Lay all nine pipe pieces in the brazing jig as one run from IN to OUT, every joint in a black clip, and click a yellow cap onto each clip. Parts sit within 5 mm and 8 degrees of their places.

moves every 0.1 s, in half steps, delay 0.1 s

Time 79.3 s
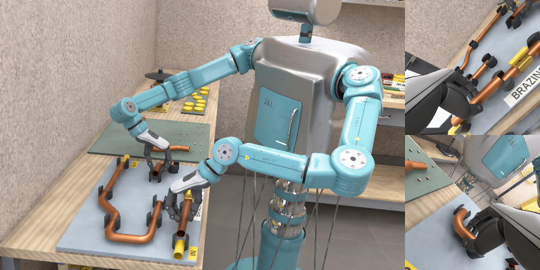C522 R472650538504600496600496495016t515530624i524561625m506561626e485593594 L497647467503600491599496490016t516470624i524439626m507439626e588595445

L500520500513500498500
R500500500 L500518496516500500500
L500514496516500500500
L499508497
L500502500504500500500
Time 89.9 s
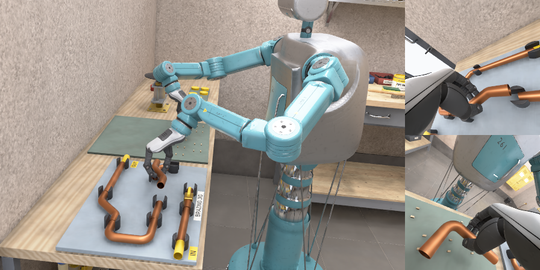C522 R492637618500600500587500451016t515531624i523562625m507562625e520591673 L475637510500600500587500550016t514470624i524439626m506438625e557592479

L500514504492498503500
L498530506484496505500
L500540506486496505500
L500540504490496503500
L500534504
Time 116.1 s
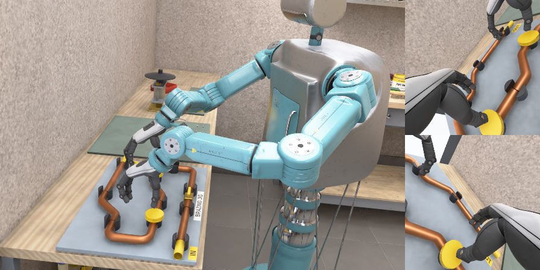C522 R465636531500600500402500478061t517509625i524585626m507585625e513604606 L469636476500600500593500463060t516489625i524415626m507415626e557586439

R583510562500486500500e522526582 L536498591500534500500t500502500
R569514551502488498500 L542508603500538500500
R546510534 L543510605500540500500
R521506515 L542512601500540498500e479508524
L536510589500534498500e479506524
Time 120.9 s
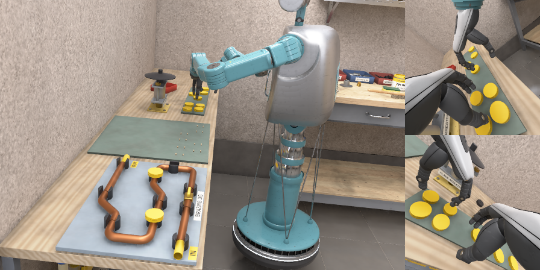C522 R518637753500600500404500528062t516508625i524585626m507585625e592609797 L502637728500600500510500401061t515491625i524415626m507415626e519590634

hold
hold
hold
hold
R489500524 L492500512500486500500
R473500555 L484500529500470500500
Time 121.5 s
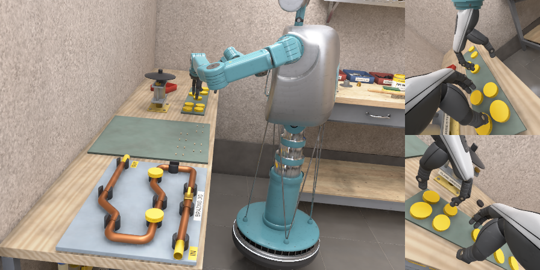C522 R518637754500600500404500528062t516508625i524585626m507585625e592609797 L501637728500600500511500401061t515491625i524415626m507415626e519590634

R456500590 L474500548500450500500
R445500612500498500500 L469500556500438500500
R441500623 L472500551500444500500
R443500622 L479498537501458502500
R451498599 L488498518501478502500
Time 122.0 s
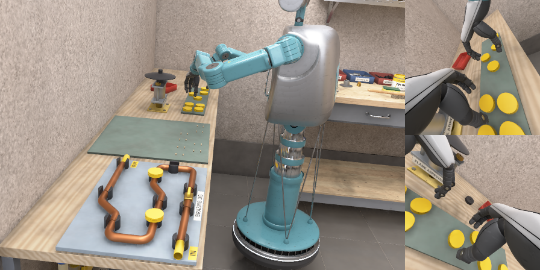C522 R505637780501600500404501528062t516508625i524585626m507585625e593602805 L495637739501600500552500415061t515491625i524415626m507415626e520592648

R465498571 L496500506
R482500536
R495500513
hold
hold
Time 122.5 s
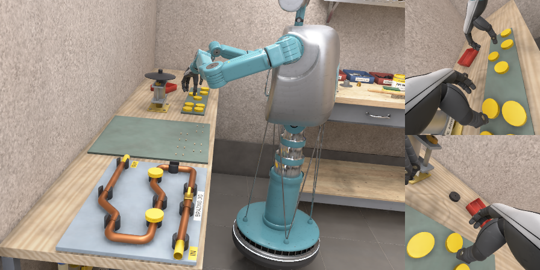C522 R498637792501600500404500527062t515508625i524585626m507585625e591599806 L494637741500600500558500418061t515491625i524415626m507415626e520592649

hold
hold
hold
R499500498
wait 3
R500520500 L500522500
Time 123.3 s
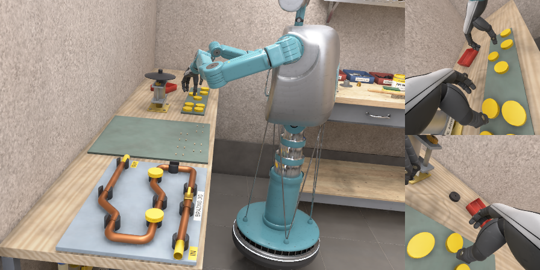C522 R498637792500600500404500528062t515508625i524585626m507585625e591599805 L494637741500600500557500418061t515491625i524415626m507415626e520592649

R500544500498498501500 L500544500
R500560500e508516494 L502560499
R498560501t500502500i500498500m500497500 L500560500498498501500i500502500m500503500
R500552500t500504500i500496500m500495500 L500552500t500498500i500505500m500505500
R500538500i500496500m500495500 L500538500500500500500m500505500
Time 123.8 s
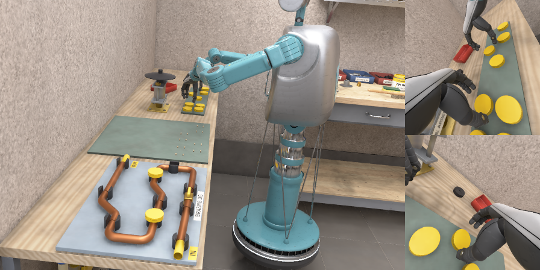C522 R498649792500600500404500527060t516509625i524585626m507584625e593603803 L494649741500600500558500419060t515491625i524416626m506416626e523598650

R500520500t500504500i500496500m500495500 L502522499i500505500m500505500
Rt499504500i500495500m500495500 L500508500t500497500i500505500m500505500
Ri500495500m500495500 Li500505500m500506500
R502500499t500504500i500495500m500495500 Li500505500m500506500
Rt500504500i500494500m500495500 Lt499497500i500505500m500506500
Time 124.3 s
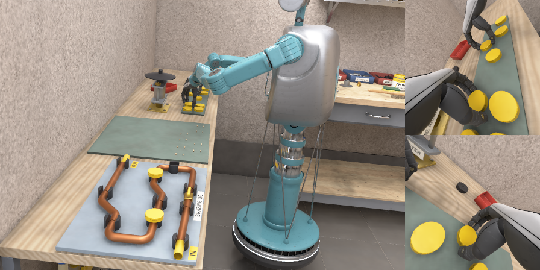C522 R498653792500600500404500527047t515515625i524577626m506576625e593604803 L494653741500600500558500418049t516488625i524424626m506425626e524599650

R500500500t500500499i500494500m499500500 Lt499496500i500506500m500506500
Ri500499500m500499500 Lt500500499i500506500m500501500
Rt501511499i499496499m500496499 Lt500496499i500502499m500503499
Rt502522497i499491498m500491498 Lt501484497i499505498m500507497
R500488500t502528494i499487497m500488496 L499486498t502474496i499509498m499511496
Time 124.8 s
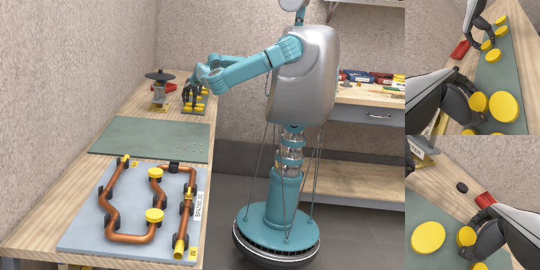C522 R498653792500600500404500527043t515516624i524574626m506574625e593604803 L494653741500600500558500418044t515488624i524429625m506429626e524599650

R500466500m500487496 L500464500t502472494i499512497m499513495
R502440499t502527494i498485497m500486496 L499438498t502472494i499514497m499514495e482470494
R504422498500502500500 L502420495500498500500e479462491
R522424491500506500500 L509424475500490500500e483470475
R550440475500512500500 L521444446500478500500i498514497
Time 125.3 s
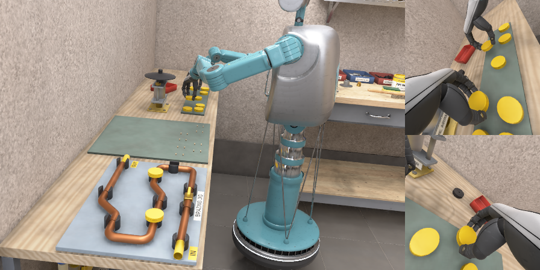C522 R499640792500600500404500528041t515517624i524573626m506573625e593600806 L494640740500600500559500419041t515485624i524429625m506429625e520593647

R579466460499518498500 L530470418500466500500
R599488452499522498500e548518517 L536492400500458500500
R608502448499524498500e550524511 L535504403499460498500
R609508445499526498500e545528503 L528508423499470498500
R596508451499524498500e535526496 L517506454497480499500
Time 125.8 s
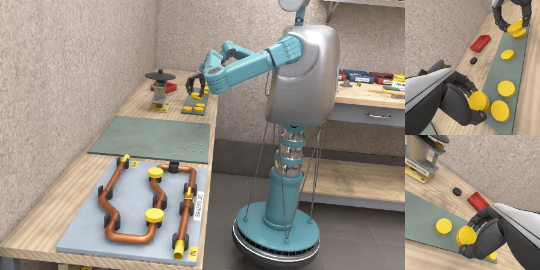C522 R522634781499600499410500544041t515517624i524573626m506573625e604605810 L503634718500600501581500441041t515485624i524429625m506429625e523595629

R573508463499518498500e524520494 L507504480
R547506478501510497500
hold
R505500496
hold
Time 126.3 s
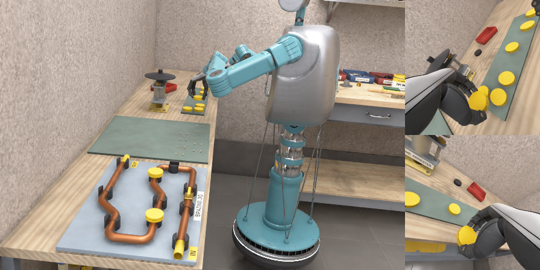C522 R535635774500600500416500554041t515517624i524573626m506573625e608608809 L504635714500600499584499446041t515485624i524429625m506429625e523595627

hold
hold
B501504504
B503512510
B505520518
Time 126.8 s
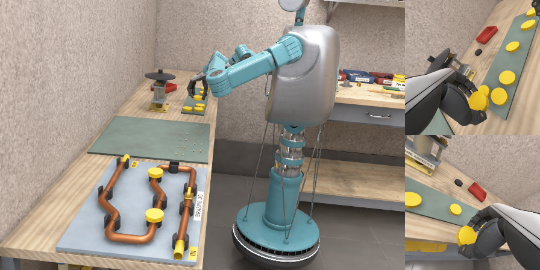C522 R534635772500600500415500553041t515517624i524573626m506573625e605608807 L503635711500600499585499447041t515485624i524429625m506429625e523595624

R497500497 B506528525
B508536532
Lt501473494i498515496m500514496 B509543538
B510549544
B511554549
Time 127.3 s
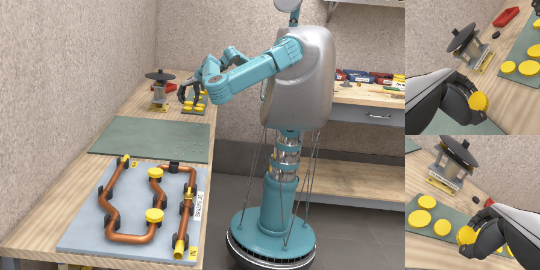C522 R513635741500600500409501541041t515517624i524573626m506573625e579608785 L490635677500600499591499459041t515485624i524429625m506430625e521595594

B512558553
B512562556
B512565558
B512567560
B513568561
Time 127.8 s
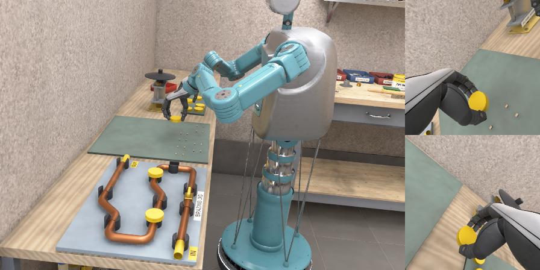C522 R488635684501600500402501521041t515517624i524573626m506573625e543608742 L480635617501600500598499479041t515485624i523429625m506430626e528595543

B513568561
B513566560
B512564557
R502500502498500502500t503527493 B512560554
B511556551
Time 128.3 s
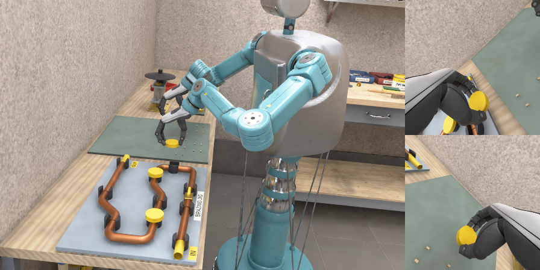C522 R476635627500600500400500500041t515517624i524573626m506573625e520608700 L482635559501600500600499500041t515485624i523429625m506430626e542595501

B510551547
B509546541
B508539535
B507532529
B506524522
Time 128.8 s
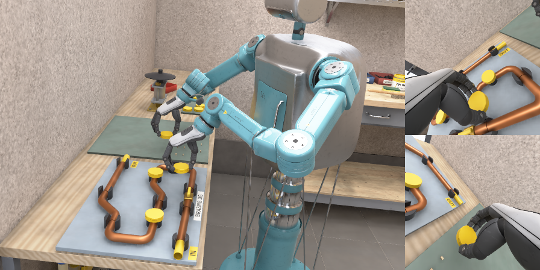C522 R475635579500600500401500483041t516517624i524573626m506573625e505608654 L493635513501600500599499517041t515485624i523429625m506430626e565595462

B504516514
B502507507
hold
hold
R500500500
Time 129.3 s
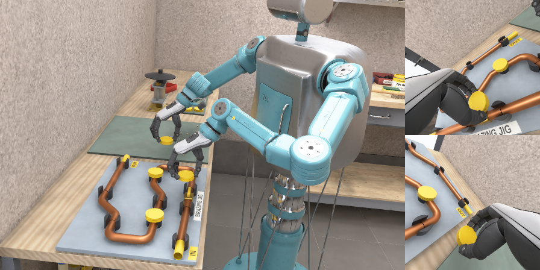C522 R476635572500600499402500480041t516517624i524573626m506573625e504608647 L495635506501600500598499519041t515485624i523429625m506430626e569595457

Lt500473494
hold
hold
R476502484500500504500 L483502483500500506500
R449502465501500509500 L464504465501500513500
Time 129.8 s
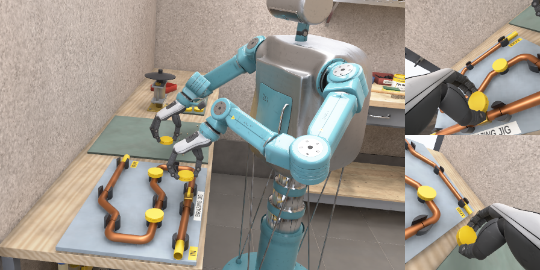C522 R474635570499600499402499480041t516517624i524573626m506573625e503608646 L494635505499600500598501519041t514485624i523429625m506429626e569595457

R422504446499500513500 L446508445504500519500
R404506437501500515500 L436510437504502523500
R396504432502502518500e475484430 L446516445503502520500
R399506433499502519500e478482429 L465526463501500513500
R420512447499500515500 L483540483499500508500
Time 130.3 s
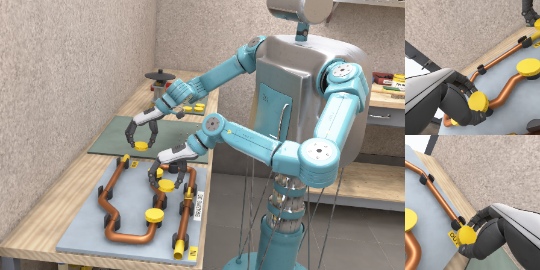C522 R450636554486599500403486481041t516517624i524573626m506573625e498605629 L480639492484599502597516519041t514485624i523429625m506429626e574596455

R447522465500500511500 L493548495
R473536481 L491532501t503473495m500514495
R490548494499500504500 L487512501501500498500
R491536501 L485502501499500480500
R484514502499500497500 L487504501497500464500
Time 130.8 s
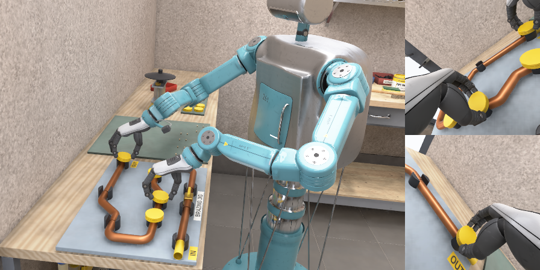C522 R442645549481598500403482481041t516517624i524573626m506573625e499607624 L478646491487599502597512519041t514486624i523430625m506430625e571598458

R482502502499500480500 L493506502498500471500
R486504503496500466500 L502506501e484488502
R493506502497500473500 L504506500t503470494i499512497
R500508500
hold
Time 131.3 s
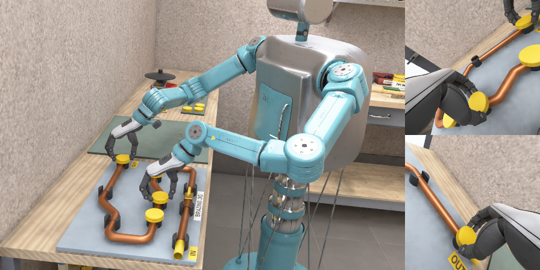C522 R441646549499600499402499481041t516516624i524572626m506572625e497604621 L478646491499600501598500519041t514486625i524430625m506430625e566595459

hold
R502502501t500514498i499493499m500494498 L502502501t501485498i499507499m500507498
R502500501t500499500i500499500m500499500 L502498501t500501500i500501500m500501500
R502500501i500501500m500501500 Li500499500m500499500
Rt500499500i500502500m500501500 Lt500502500i500499500m500499500
Rt500499500i500502500m500502500 Lt500502500i500498500m500499500
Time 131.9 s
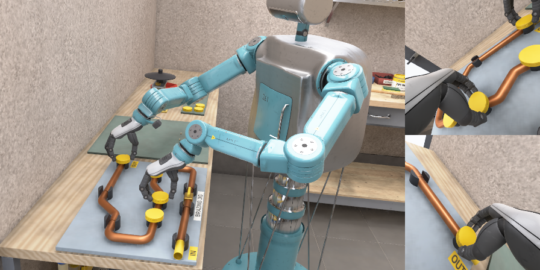C522 R441646549499600499402499481045t516514624i525575626m506574625e497604621 L478646491500600501598500519046t514488625i524427626m506428626e566595459

R500496500t500498500i500502500m500502500 L500496500t500503500i500498500m500498500
R497480501t500493500i499510500m500510500 L497478501t501506499i500489499m500488499
R488464498i499511500m500512500 L490462498t501505500i500488500m500484499
R462468494501500498500t500496500i499508500m500508500 L464468493t501502500m500489499
R439486487i500503499 L442488490498500499500t500499500m500497500
R450514489501500498500 L452512492t500498500
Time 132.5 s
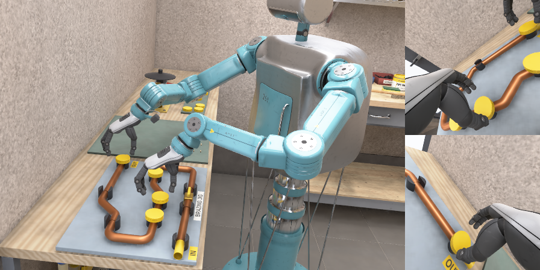C522 R436640549500600499402500481062t516508624i524585626m507585626e495599617 L473640490500600501598500519065t515494624i524415626m506413625e561592461

R478532496e498494482 L478532496
R496536499t499501500 L496536499
R500532500 L500532500
R499536502t500502500 L503534499
Lt502498501
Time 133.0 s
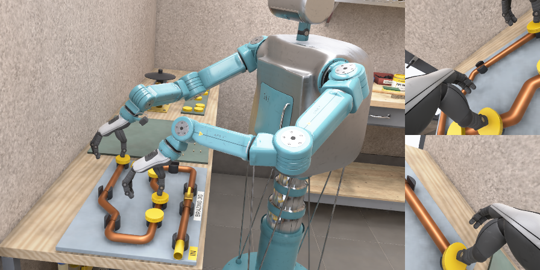C522 R431644547500600499402500481064t514507624i524586625m507585626e495598614 L468644490500600500598500518064t514493624i524415626m506414625e559593464

R501532503 L503532497
Rt501503501
Rt502503501 Lt503497501
R501518503t502504501 L505518498
R501494503 L505494498
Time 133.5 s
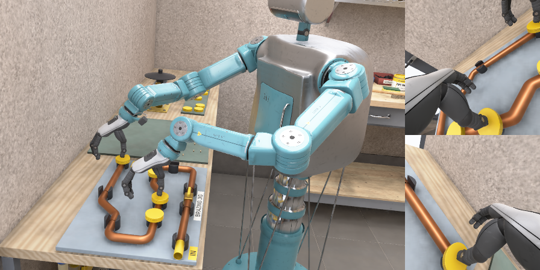C522 R431644547502600499402502481063t514507624i524586625m507585626e494598613 L468644490501600501598498518063t514493624i524415626m506414625e558593464

R511466511502498505500t502503501 L506466511t503498500
R533436526500494504500 L513438537498498506500
R561442547499490504500t500499500 L528444571499496504500t499501500e490486503
R582476564499486502500t499498500 L538478601499496502500e485502518
R596502574500482500500e523524614 L543506615500496500500
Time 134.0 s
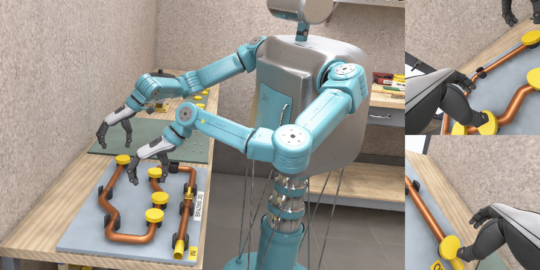C522 R438634552500600500403500477060t516510625i524586625m507585626e494599623 L471635497500600500598500520061t517490625i524415626m506414625e558591463

R605510579501480498500e532516617 L547514623500496500500
R610512581501480498500e539508616 L544512609500496500500
R610512581501480498500 L531508585
R597512570501482496500 L520508553501498498500
R573508554501484496500 L508504523
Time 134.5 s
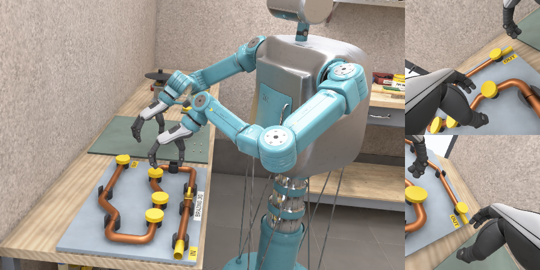C522 R466636575499600500409499459062t515509625i524586625m507585626e504602658 L482637527499600500597501523062t515491625i524415626m506414625e551597475

R547506533501490498500
R522504515
hold
hold
hold
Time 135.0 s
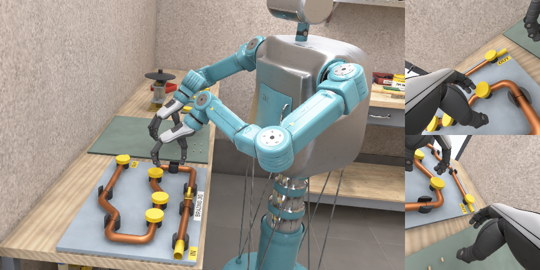C522 R475637581500600500411500454062t515509625i524586625m507585626e507601664 L483637528500600500597500524062t515491625i524415626m506414625e551598475

L500500500
hold
R497500501 L499500502
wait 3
B499498498
B498492493
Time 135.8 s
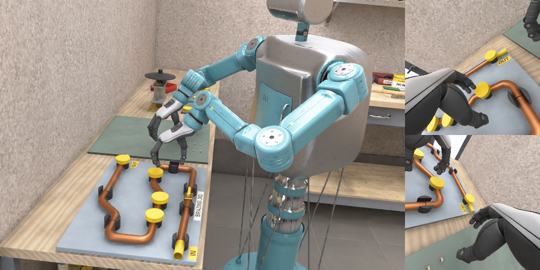C522 R474637581500600500411500454062t515509625i524586625m507585626e507601664 L483637528500600500597500524062t515491625i524415626m506414625e551598476

B496484485
B494475477
B491468469
B489461462
R501500503 B487454456
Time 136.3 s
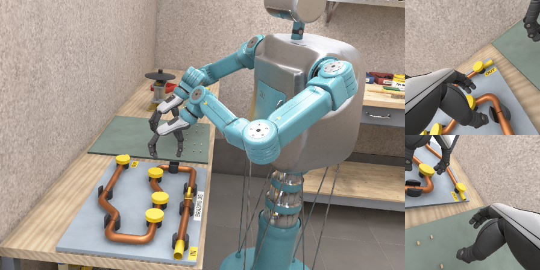C522 R474637604500600500408500462062t515509625i524586625m507585626e515601688 L478637551500600500599500515062t515491625i524415626m506414625e540598496

B485448451
B483444446
B481440442
B480437439
B480435437
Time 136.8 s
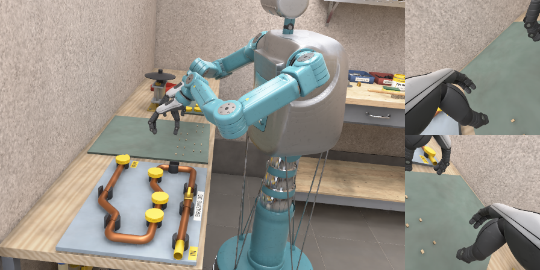C522 R481637660500600500402500481062t515509625i524586625m507585626e540601736 L474637607500600500600500495062t515491625i524415626m506414625e523598543

B480435437
B479435437
B480435437
R502500500 B481437439
B482441443
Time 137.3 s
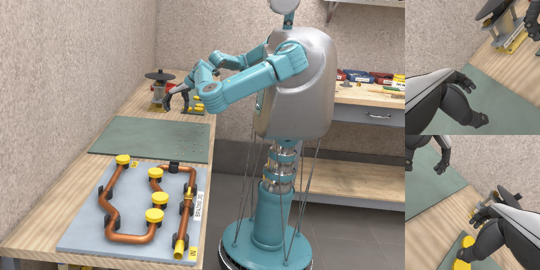C522 R504637723500600500400500506062t515509625i524586625m507585626e579601782 L484637674500600500596500471062t515491625i524415626m506414625e516598599

B483445447
B485450452
B487456457
B489463463
B492470471
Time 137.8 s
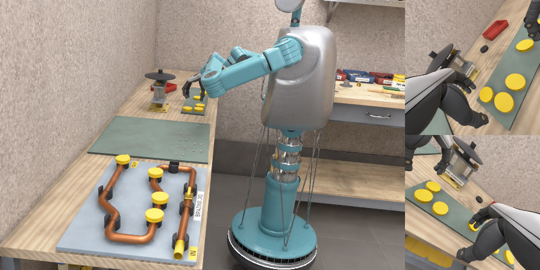C522 R532637768500600500403500524062t515509625i524586625m507585626e614601810 L503637723500600500589500454062t515491625i524415626m506414625e520598641

B494477478
B496485486
B498493494
hold
hold
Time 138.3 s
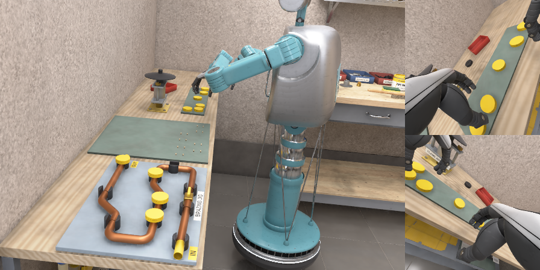C522 R543637780500600500405500530062t515509625i524586625m507585626e625601816 L511637737500600500586500448062t515491625i524415626m506414625e522598651

hold
hold
hold
hold
R482500514 L491500508500498500500
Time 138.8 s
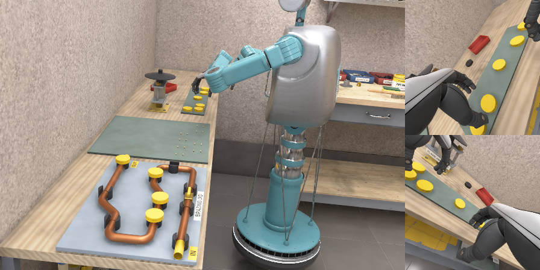C522 R542637780500600500405500530062t515509625i524586625m507585626e624601816 L511637737500600500586500448062t515491625i524415626m506414625e522598651

R463500531 L483500516500494500500
R438500553500498500500 L487500515
R418500566
R410498574500498500500
R412498573500496500500
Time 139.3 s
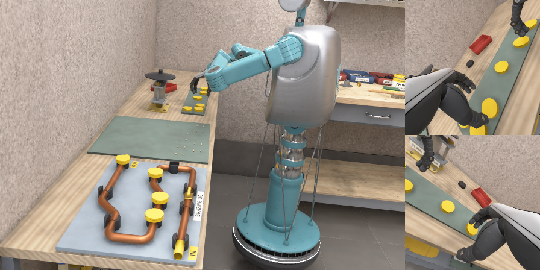C522 R526637793501600500404501529062t515509625i524586625m507585626e616599815 L509637739500600500587500451062t515491625i524415626m506414625e523597654

R428500560
R450500541
R475500522
hold
R500500500501500502500
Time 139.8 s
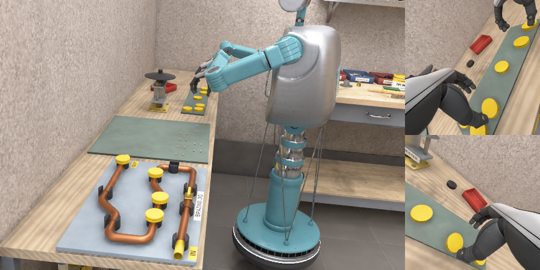C522 R514637803501600500404501527062t515509625i524586625m507585626e608598813 L509637739500600500587500451062t515491625i524415626m506414625e523597654

hold
hold
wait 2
L497500499
hold
hold
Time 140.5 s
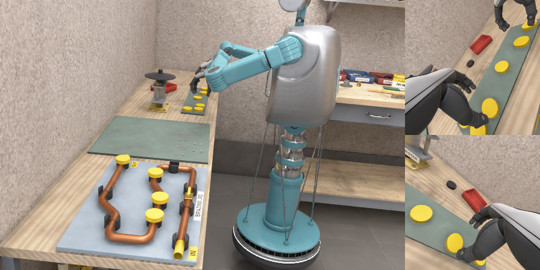C522 R514637803500600500404500527062t515509625i524586625m507585626e608598813 L508637739500600500587500451062t515491625i524415626m506414625e522597653

hold
R500522500 L500522500
R497546499 L502544499
R497560499 L502558499
R500560500t500501500i500496501m500497500e503516492 L500560500i500502500m500503500
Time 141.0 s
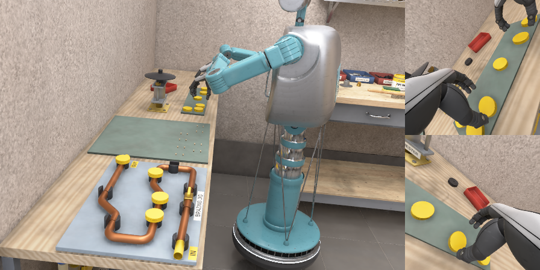C522 R514645803500600500404500527062t515509625i524586625m507585626e609601811 L509645739500600500587500451062t515491625i524415626m506414625e524601653

R502552499t500503500i500494501m500495500 L500552500t500497500i500505500m500505500
R501538502i500495500m500495500 L500538500m500505500
R500520500t500503500i500496500m500495500 L501520502i500505500m500505500
R500508500t500503500i500495500m500495500 L500508500t500497500i500505500m500505500
Rt500503500i500495500m500495500 Li500505500m500505500
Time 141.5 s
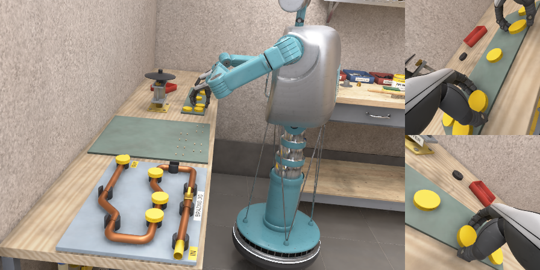C522 R514653803500600500404500527051t516512625i524578626m506578626e609603810 L509653739500600500587500451052t515488625i524421626m506421625e527604653

Rt500503500i500494500m500494500 Lt500497500i500505500m500505500
Rt500504500i500494500m500494500 Lt500496500i500506500m500505500
Rt499504500i500494500m500494500 Lt500496500i500506500m500505500
Rt500505499i500497499m500498499 Lt500499500i500501500m500501500
Rt501516497i499494498m500494497 Lt500489499i499504499m500504499
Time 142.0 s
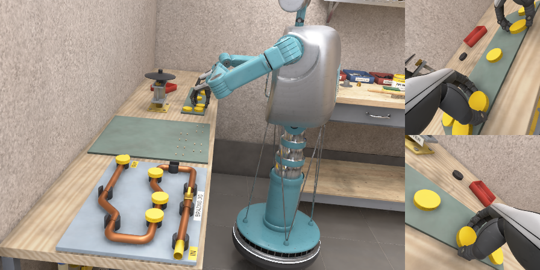C522 R514653803500600500404500527044t515513625i524572626m506572626e609603810 L509653739500600500587500451045t515487625i524427626m506427626e526604653

Rt502526494i499490497m500490496 Lt501479496i498509498m500508497
R500488500t502528494i498487497m499488496 L500486500t502472494i498513497m500512496
R500466500t502527494i498485497m499486496 L500462500e488480503
R500442500 L499436498500502500500t502472493i499516496m500515495e480468500
R501426497 L502418495500506500500e477464497
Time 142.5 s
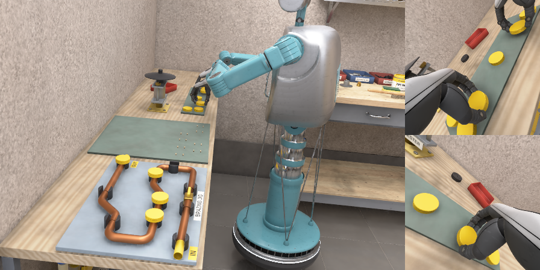C522 R514649803500600500404500527041t516516624i524572625m506572625e609602811 L509648739500600500587500451042t515484625i524427626m506427625e525603653

R503426477500498500500t502528494 L504426479498522501500e476466471
R509438446500496500500 L507452456497546499500e476470430
R514460417500494500500 L508478444499556498500e482476410
R518488396501492497500 L510494448502552499500e490482417
R519504385499492498500 L507502466500536500500
